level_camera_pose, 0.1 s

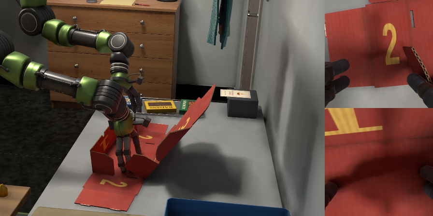R -66 687 1248, 24 97 -7, -22 -2 -98, 105, tips 0 -61 145, 12 59 147, -12 63 145. L -88 635 1466, 29 96 -6, -40 7 -91, 71, tips 0 44 145, 12 -44 146, -12 -44 147. Camera 1486, 1 38 92, 100 -3 0
R483672562524597493478498402105t500500500i500500500m500500500 L478659616529596494460507409071t500500500i500500500m500500500

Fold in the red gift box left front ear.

R483676562523597492478498403103t500500501i500501500m500497502 L478660608521598496470503405073t500502500m500499500
